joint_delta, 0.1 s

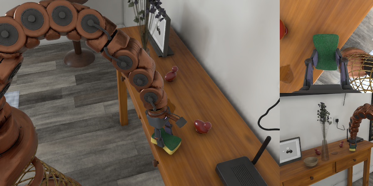R joints 73 11 -23 23 39 13 31, 355 -519 46, 0 -28 -96, -99 16 -5, 44. Torso joints 575. Camera -174 -691 793, 64 34 -69, 47 -88 1

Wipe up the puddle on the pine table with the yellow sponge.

R479500516498488505424497
